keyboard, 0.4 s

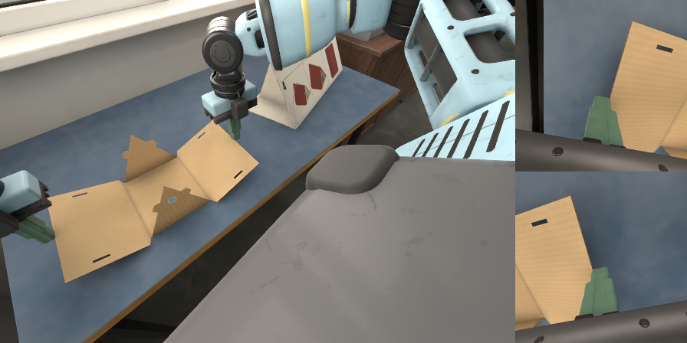R -57 368 409, 1 100 1, 78 -1 62, 0. L -380 370 147, -1 100 -2, 78 2 63, 0. Base. Camera 427, 0 79 62, 100 0 0

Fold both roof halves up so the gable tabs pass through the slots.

R> d5 f24 w4 L> a5 f23 s4
